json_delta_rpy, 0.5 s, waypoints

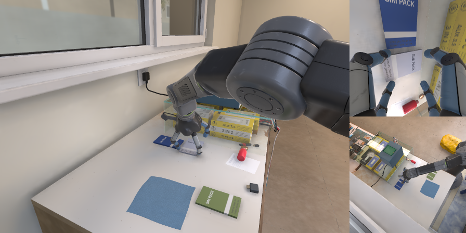R 716 88 35, 32 -32 -89, -5 -95 32, 100, tips 0 -58 147, 58 0 147, 0 58 147, -58 1 146. Camera 87 384 424, 87 -31 -38, -33 -94 1

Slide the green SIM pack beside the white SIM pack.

{"arm": {"position": {"x": -47.5, "y": 12.2, "z": 34.6}, "rotation": {"roll": 0.9, "pitch": 6.8, "yaw": 16.9}, "grip": 0.75, "thumb": {"thumb_x": 0.0, "thumb_y": -6.2, "thumb_z": -0.1}, "index": {"index_x": 6.7, "index_y": 0.0, "index_z": -0.1}, "middle": {"middle_x": 0.0, "middle_y": 6.7, "middle_z": -0.1}, "ring": {"ring_x": -5.7, "ring_y": -0.9, "ring_z": -0.1}}}
